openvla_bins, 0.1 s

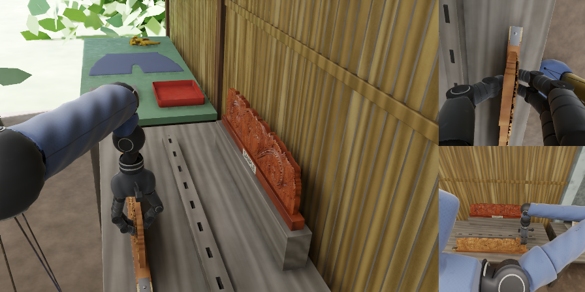R -221 211 1091, -2 87 49, -95 13 -28, 14, tips 0 -22 176, 15 16 176, -15 14 178. Base. Camera 898, 4 -88 -48

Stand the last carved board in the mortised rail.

128 130 129 128 128 128 0 128 128 128 128 128 128 128 128 128 128 128 128
